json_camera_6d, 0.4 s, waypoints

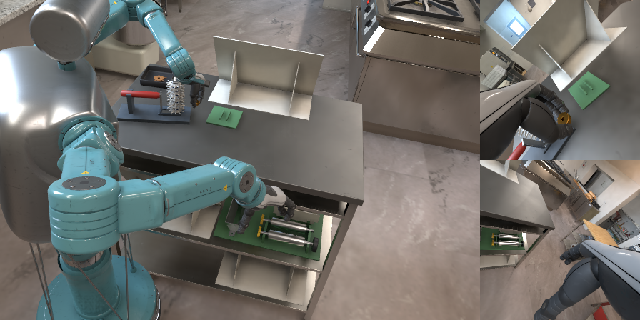R 55 143 923, -9 75 66, 88 -25 40, 96, tips 15 -12 123, 21 106 124, 4 106 125. L -153 -205 1387, -8 75 66, -24 63 -74, 18, tips 15 -29 124, 24 -62 126, 6 -62 125. Base. Camera 904, 9 -75 -66
{"right": {"position": [0.055, 0.143, 0.923], "rotation": [-0.465, -0.613, 0.639, 0.881, -0.250, 0.402], "gripper": 0.096, "thumb": [0.015, -0.012, 0.123], "index": [0.021, 0.106, 0.124], "middle": [0.004, 0.106, 0.125]}, "left": {"position": [-0.153, -0.205, 1.387], "rotation": [0.968, 0.216, -0.129, -0.239, 0.626, -0.743], "gripper": 0.018, "thumb": [0.015, -0.029, 0.124], "index": [0.024, -0.062, 0.126], "middle": [0.006, -0.062, 0.125]}, "base": [0.000, 0.000, 0.000]}

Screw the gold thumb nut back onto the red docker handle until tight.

{"right": {"position": [0.055, 0.142, 0.922], "rotation": [-0.465, -0.612, 0.639, 0.881, -0.249, 0.402], "gripper": 0.096, "thumb": [0.015, -0.012, 0.123], "index": [0.021, 0.106, 0.124], "middle": [0.004, 0.106, 0.125]}, "left": {"position": [-0.197, -0.294, 1.376], "rotation": [0.966, 0.227, -0.123, -0.241, 0.620, -0.747], "gripper": 0.004, "thumb": [0.016, -0.039, 0.121], "index": [0.023, -0.057, 0.124], "middle": [0.006, -0.057, 0.123]}, "base": [0.000, 0.000, 0.000]}
